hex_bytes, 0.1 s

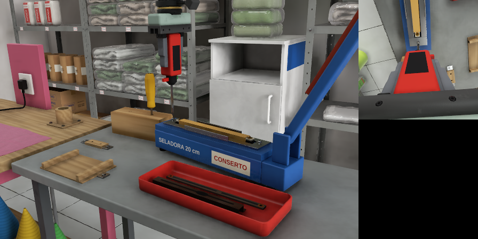R -25 125 938, 0 100 0, -70 0 -72, 42. Base. Camera 1169, -1 29 96, 100 3 0

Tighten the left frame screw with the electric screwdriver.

8017FE836800800800B5E800800800
